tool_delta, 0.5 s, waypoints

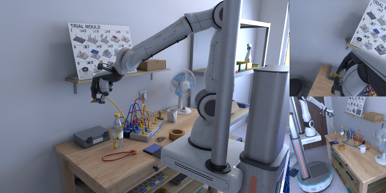R -238 287 1012, -29 96 3, -58 -20 79, 0, tips 25 50 154, 26 78 156, 9 64 89, -14 61 79, -32 59 72. Base. Camera 641, 0 25 97, 100 0 0

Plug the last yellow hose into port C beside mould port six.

R500500500500500500500t505531482i506472481m500500500r500500501l501500500 B500500500
